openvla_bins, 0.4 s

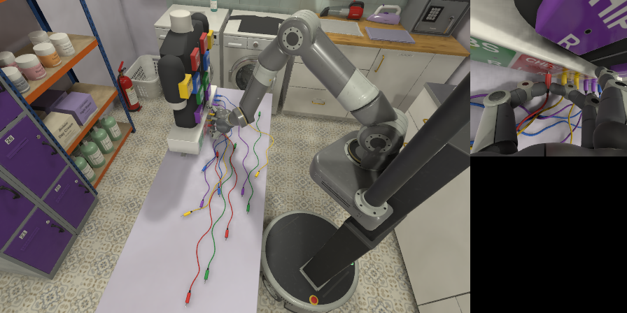R -119 -162 1227, -56 4 83, 11 -99 12, 3, tips 0 -15 159, 30 95 176, 0 11 162, -30 95 176. Base. Camera 887, 3 -64 -76

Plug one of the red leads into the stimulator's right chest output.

128 128 128 128 128 128 22 128 119 131 128 132 127 128 140 132 128 132 127 128 128 128
